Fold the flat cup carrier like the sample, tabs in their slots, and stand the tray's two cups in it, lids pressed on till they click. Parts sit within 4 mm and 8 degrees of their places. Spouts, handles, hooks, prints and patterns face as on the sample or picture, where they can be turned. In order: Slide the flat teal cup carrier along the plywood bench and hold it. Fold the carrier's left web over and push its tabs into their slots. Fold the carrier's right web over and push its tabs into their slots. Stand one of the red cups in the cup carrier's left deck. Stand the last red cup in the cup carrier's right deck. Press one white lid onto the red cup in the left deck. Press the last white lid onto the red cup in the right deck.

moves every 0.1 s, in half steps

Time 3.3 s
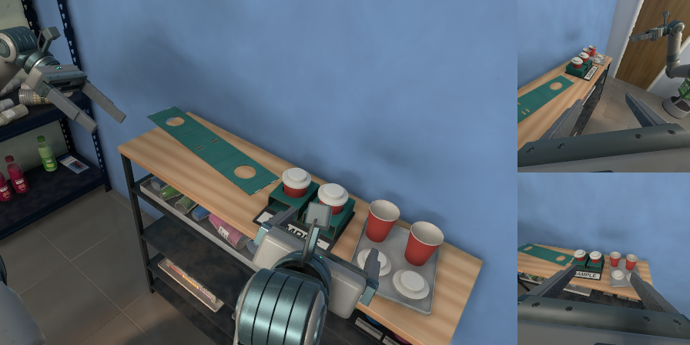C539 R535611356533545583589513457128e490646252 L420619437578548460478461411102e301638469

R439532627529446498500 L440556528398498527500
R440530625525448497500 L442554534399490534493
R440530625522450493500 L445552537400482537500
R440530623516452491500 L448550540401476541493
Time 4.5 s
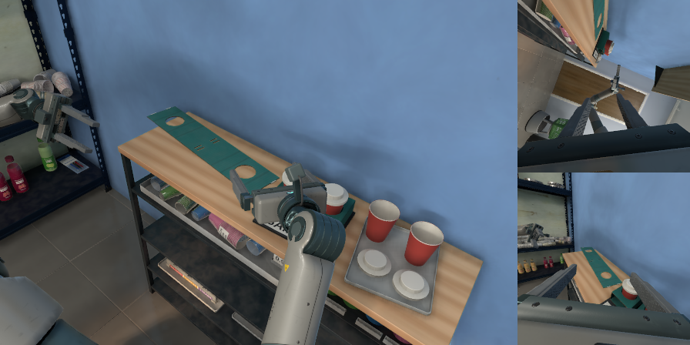C539 R509626414470528591595501531128e501655288 L400642456586502450530418549061e268651447

R451536618491470479500e530492635 L468540550399464524500
R453538619489472479500e524490640 L470542551399462519495
R453540617486474480500e519486642 L470542551398462515500
R455542618484476479500e512480642 L470542551400462511494
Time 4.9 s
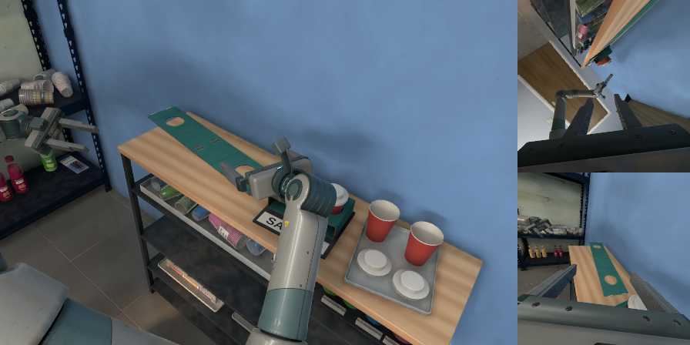C539 R502633433460536584589493546128e506653308 L395648464595490471523460589050e259652439

R456544616482478480500 L470542551399464507500
R456546616481478482500 L470542551399462500495
R457548614480480484500 L470544551397462495500
R457548612480482486500 L470546551398460491495
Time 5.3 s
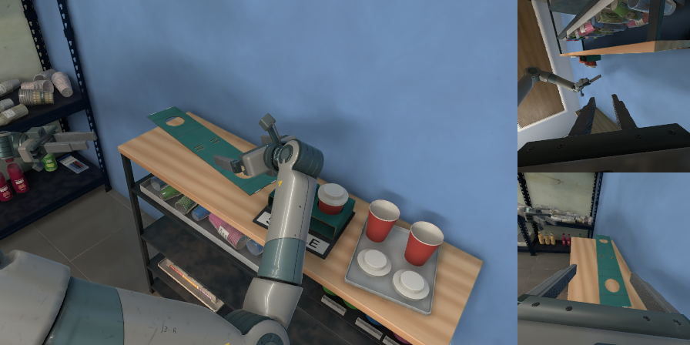C539 R495640451454548574581490557128e506649330 L390655473598483498504513599039e253656429

R458550610480486486500 L470548551398460487500
R458552610479488488500 L468550550400458481494
R459556608478490490500 L467552552402456478500
R459558608479490492500 L466552549404452472495
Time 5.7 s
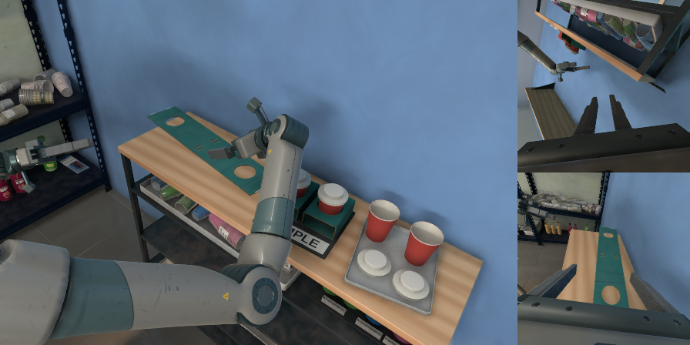C539 R488648469451559565576492565128e503644350 L386663481594482530488563577028e252665414

R459560607481492493500 L464554549405450468500
R460562605482494495500 L463556546408448465495
R463562597484496496500 L465556542415450464500
R466558590486496497500 L466554538425452465500
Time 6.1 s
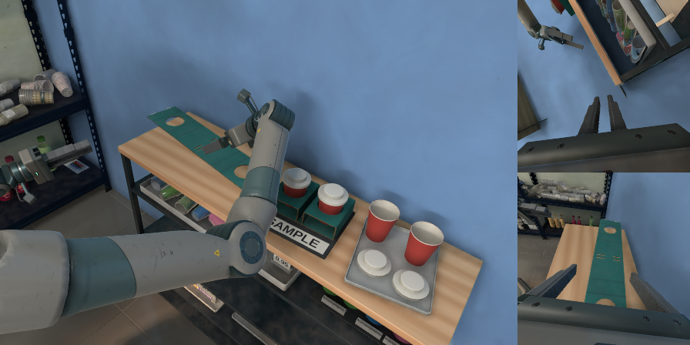C539 R482658486450566556572497569128e495637369 L380671489579489561487594533018e263680392

R472548573490498498500 L472546530441458469500
R479536556492500499500 L479536522455466477500e613556406
R486524536 L487522512470476484500e580536441
R493512519 L491512507482486491497e551520468
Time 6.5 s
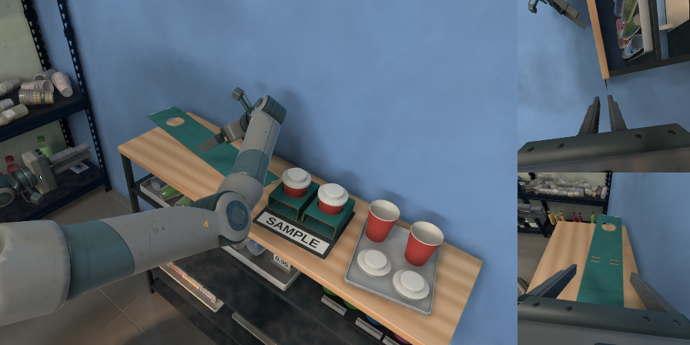C539 R478665496449569552571500570128e488632380 L377678493564498577498600504018e280690376

L494504504491492495497e527510485
hold
R498498499
hold
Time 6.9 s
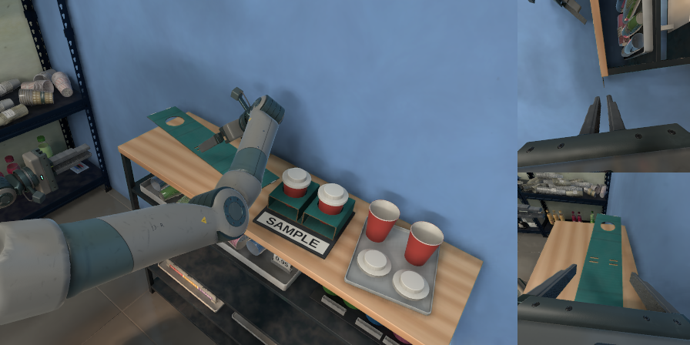C539 R478666497450570552572500570128e487631381 L376679494562500579501600500015e283691374

hold
hold
hold
R499498497
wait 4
R500496496 L500496496
hold
hold
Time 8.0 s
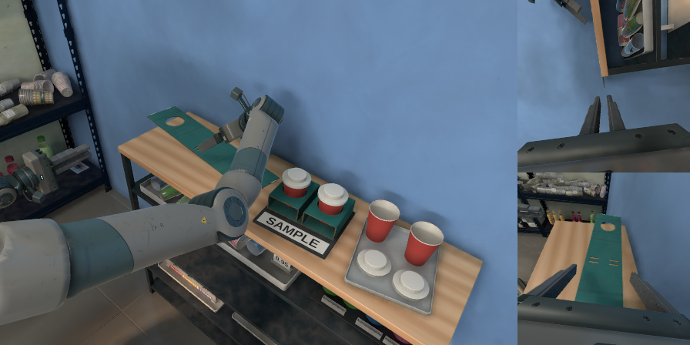C539 R478666497450570552572500570128e487632381 L376678493562500579500600500015e283691374

hold
hold
R493506502
R488516508500498500500
R478532517
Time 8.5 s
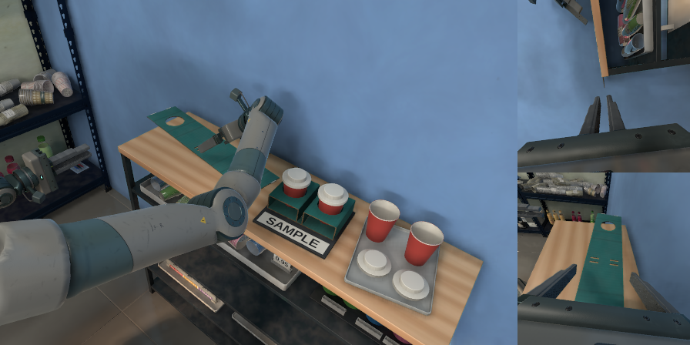C539 R477667498450570551572500570128e487632382 L376678493562500579500600500015e283691374

R472542524
R475544520
R482542514
R491532507
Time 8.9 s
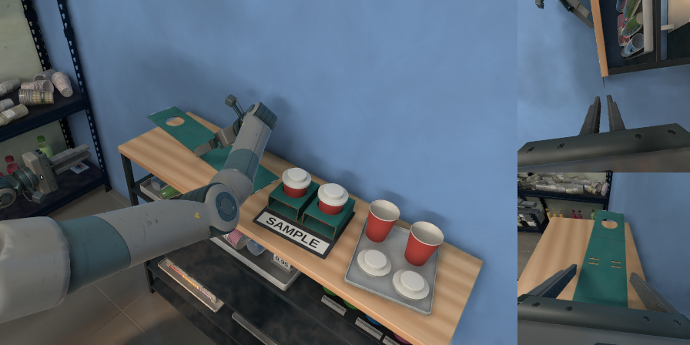C539 R473674501449570551571500570128e483632385 L376678493562500579500600500015e283691374

R497522501
R498512499
R499504497
hold
hold
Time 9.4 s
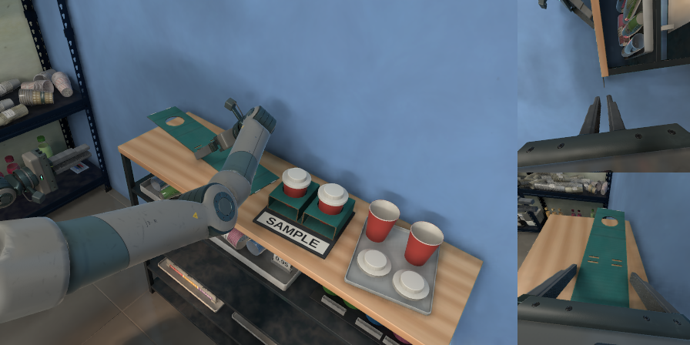C539 R473676501449569551571500570128e482633385 L376678493562500579500600500015e283691374

R499502497500500500488
hold
hold
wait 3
R493502491e494514498
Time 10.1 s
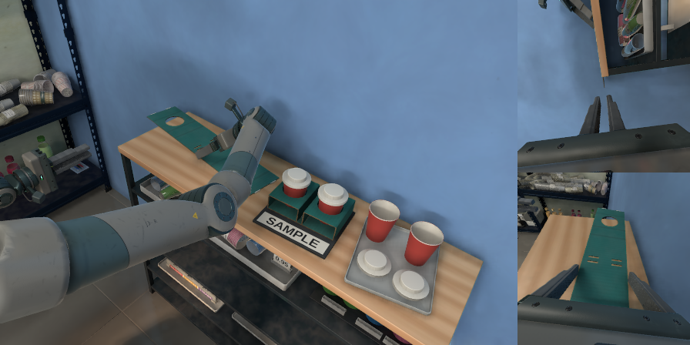C539 R473676501449569551571500570119e482633385 L376678493562500579500600500015e283691374

R486500482500498500500
R471500463500496500500
R458500448500494500500
R448500433500492500500
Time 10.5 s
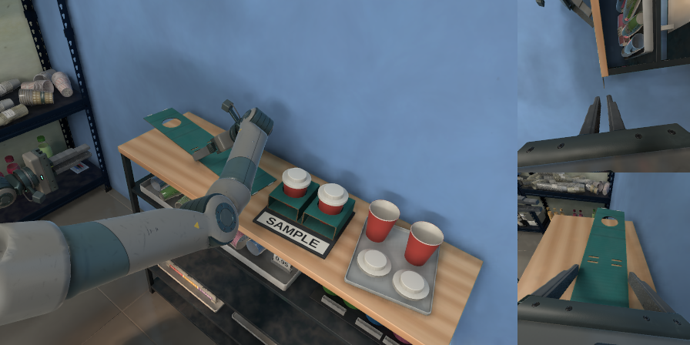C539 R471676498449569551571500571119e483638381 L376678493562500579500600500015e283691374

R441498424500490500500
R438498421498488499500
R434498419500488500500
R436498420499490502500
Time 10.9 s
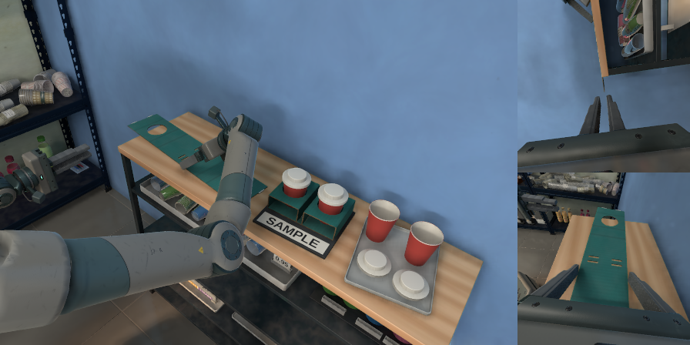C539 R462676486447570548567500574119e486647371 L376678493562500579500600500015e283691374

R438500421499490502500
R441500424499490502500e504540450
R445500430500490500500e502536456
R454500442
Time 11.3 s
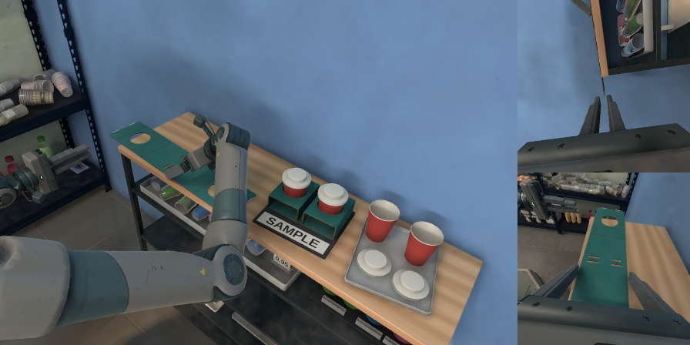C539 R453676475445570546563500577119e488653362 L376678493562500579500600500015e283691374

R465500457500494500500
hold
hold
R496500494
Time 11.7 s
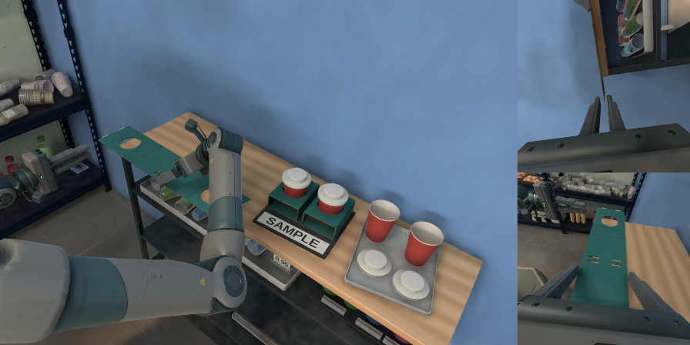C539 R449676470443570544562500579119e488656359 L376678493562500579500600500015e283691374

hold
hold
hold
L505498508
L514496518
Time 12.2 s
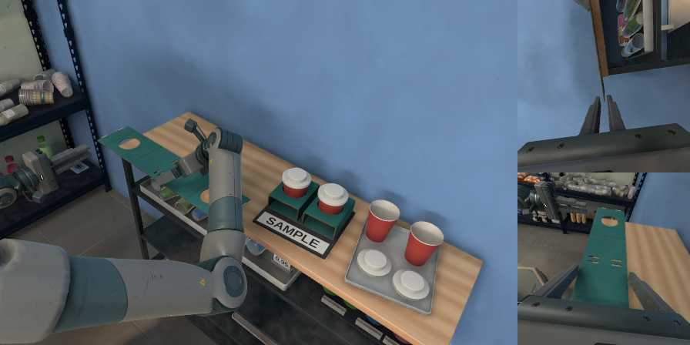C539 R449676469443570544561500579119e488656359 L377678494562500579500600500015e283692374

L528496534
L536496546
L539498549
L535496543502500501496
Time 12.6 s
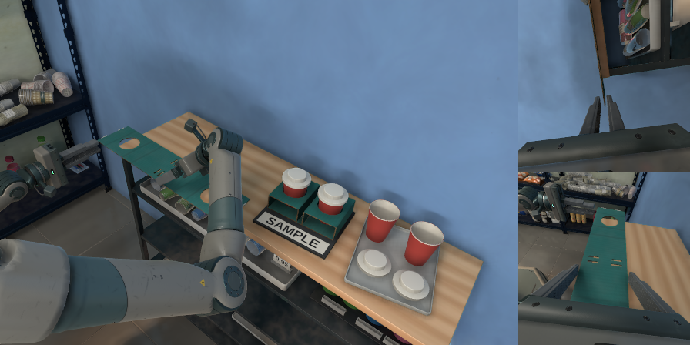C539 R449676469443570544561500579119e488656359 L382678501562500579500600500012e288693380

L528498534
L519498524
L512498513
hold
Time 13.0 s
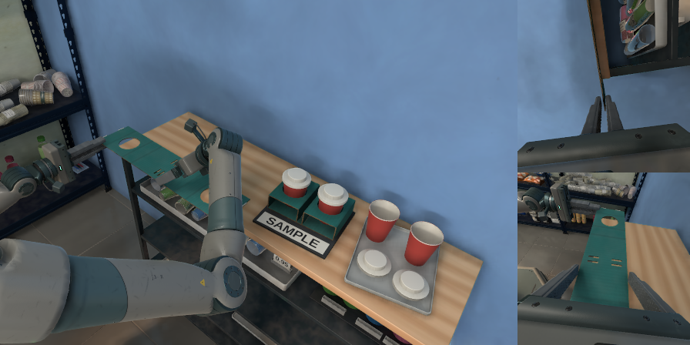C539 R449676469443570544561500579119e488656359 L385678505562499579500600501011e292694385

hold
L500498500500500500497
hold
L500498500500500500497
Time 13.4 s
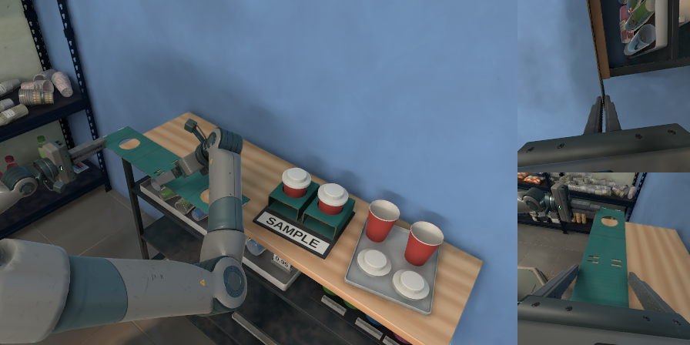C539 R449676469443570544561500579119e488656359 L385678505562499579500600501002e292694385

hold
hold
hold
L499490497505500508500
L501480498513500516500
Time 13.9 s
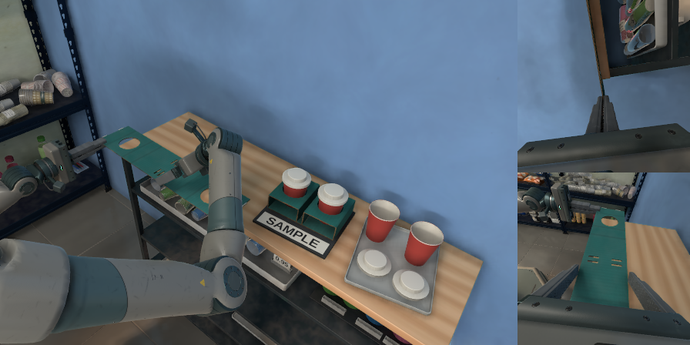C539 R449676469443570544561500579119e488656359 L385678505562500579498600502002e292694386

L501464496524500533500
L505450493536500546500
L508440490546500558500
L513434488552500565500
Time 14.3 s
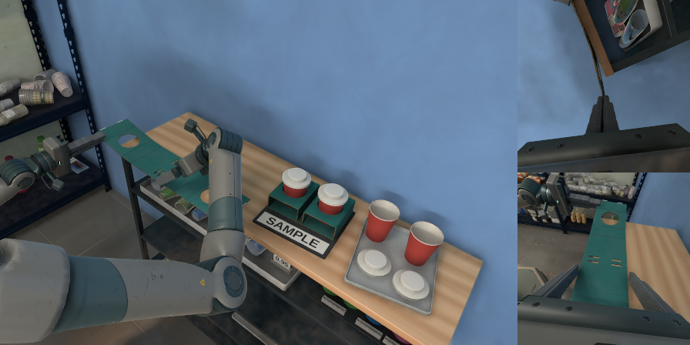C539 R449676469443570544561500579119e488656359 L386670504561500579475595520002e290693389

L519432484555502568500e467480558
L522432481555502568500e467478564
L526436478557502571500e469474570
L529440475555500570500e472474573
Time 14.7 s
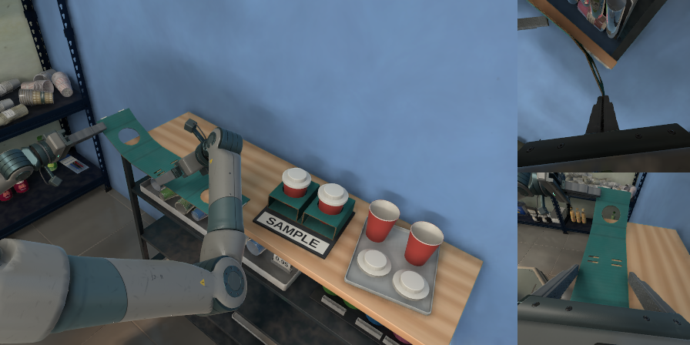C539 R449676469443570544561500579119e488656359 L389661502561500579443570544002e286690397

L532442472557500571500e477470577
L536446469555502570500e480468580
L538450467557502571500e486468582
L541454466555502570500e492466583
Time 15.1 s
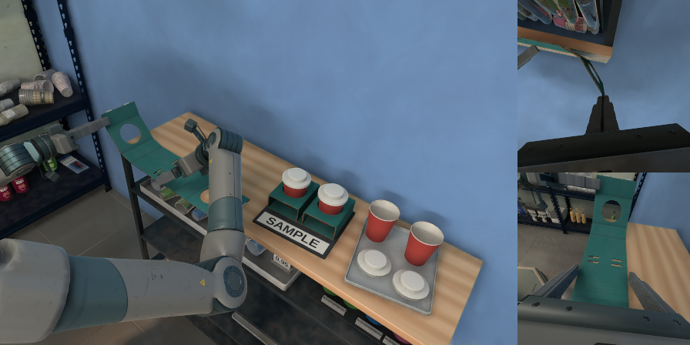C539 R448676469443570544562500579119e488656359 L395652497561500579424528559002e283686408

L541458464555502570500e500466584
L544462463555500570500e507466582
L545470461557500571500
L547474460557500571500
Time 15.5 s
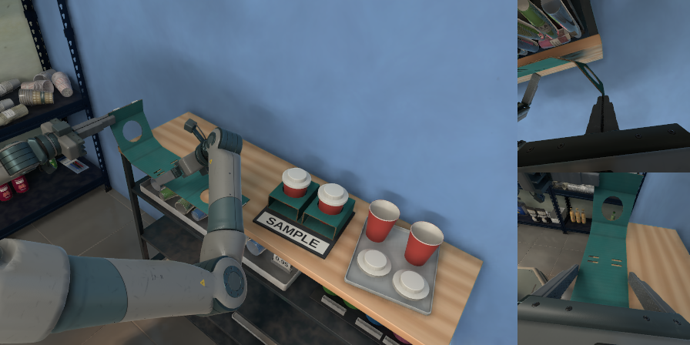C539 R448676469444570544562500579119e488656359 L402647492561500579422481560002e284681420

L548480458557502571500
L550484459555502570500
L550490459555502570500
L550494459555500570500e542478559
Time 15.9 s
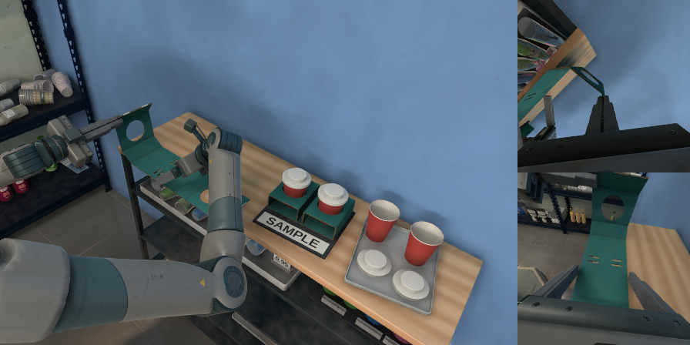C539 R448676469444570544562500579119e488656359 L409645486562500579438438548002e289678429

L547500460557500571500
L547506460557500571500
L547510462557502571500
L546514464555502570500
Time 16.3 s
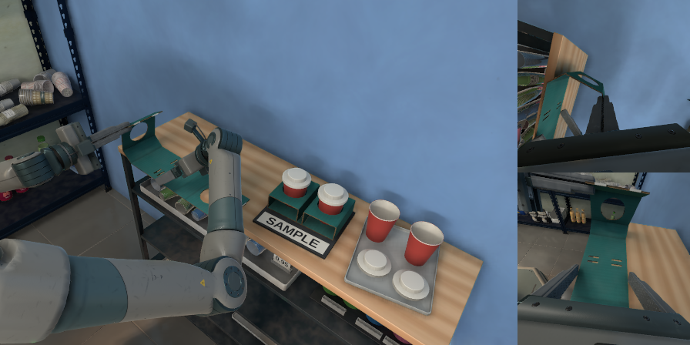C539 R448676469443570544562500579119e488656359 L417646480561500579468409525002e296675437

L543518465555502570500e541480537
L541524466555502570500e540480536
L538528467557502571500e538480534
L535532470557502571500e535482531
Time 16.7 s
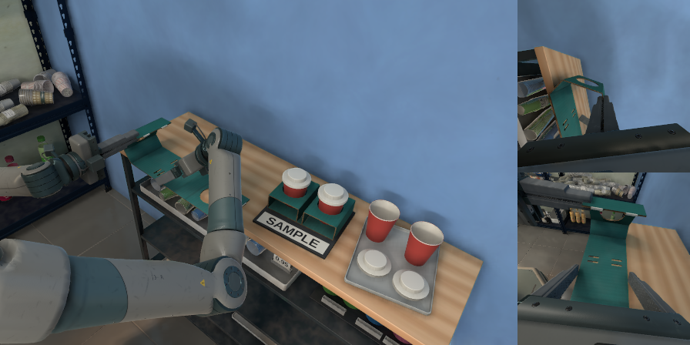C539 R448676469443570544562500579119e488656359 L423650475561500579505400496002e302672442

L532532472557502571500e534482528
L531534475555502570500e532480527
L528538476555502570500e531480527
L525540480555502570500e529480526
